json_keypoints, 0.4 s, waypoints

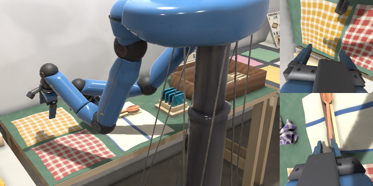R 498 13 852, 2 -54 -84, -95 24 -19, 30. L 568 264 952, 36 -9 -93, -90 21 -37, 94. Base. Camera -681 1035 1678, 60 -68 -42, -75 -66 -1
{"right": {"points": [495.3, 77.6, 952.7, 522.2, 6.4, 856.6, 474.3, 18.7, 847.3]}, "left": {"points": [524.1, 274.1, 1062.9, 516.4, 275.8, 930.3, 619.3, 251.8, 972.9]}, "base": [0.0, 0.0, 0.000]}

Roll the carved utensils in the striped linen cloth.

{"right": {"points": [499.9, 7.0, 973.7, 539.8, -50.0, 872.3, 489.5, -37.8, 859.7]}, "left": {"points": [548.3, 199.8, 1049.3, 544.6, 200.3, 923.0, 618.3, 183.3, 945.5]}, "base": [-0.2, 0.0, 0.000]}
